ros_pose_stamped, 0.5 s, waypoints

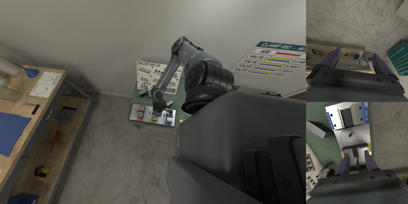R 164 -285 162, 0 0 -100, -1 100 0, 44. L 337 422 304, 36 22 -91, -14 97 18, 94. Base. Head -80 69. Camera 170 -55 997, 6 -36 -93, -98 -17 0
right_pose: {position: {x: 0.1637, y: -0.2845, z: 0.1621}, orientation: {x: 0.003, y: -1.000, z: -0.001, w: 0.000}}
right_gripper: {position: 0.0444}
left_pose: {position: {x: 0.3366, y: 0.4224, z: 0.3042}, orientation: {x: -0.050, y: 0.975, z: 0.101, w: 0.189}}
left_gripper: {position: 0.0940}
base: {forward: 0.0000, left: 0.0000, turn_left: 0.000}
head: {pan: -1.397, tilt: 1.200}

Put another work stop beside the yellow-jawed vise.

right_pose: {position: {x: -0.0155, y: -0.2773, z: 0.1538}, orientation: {x: 0.004, y: -1.000, z: -0.003, w: 0.000}}
left_pose: {position: {x: 0.3368, y: 0.4226, z: 0.3044}, orientation: {x: -0.050, y: 0.975, z: 0.102, w: 0.189}}
base: {forward: 0.0002, left: -0.0001, turn_left: 0.000}
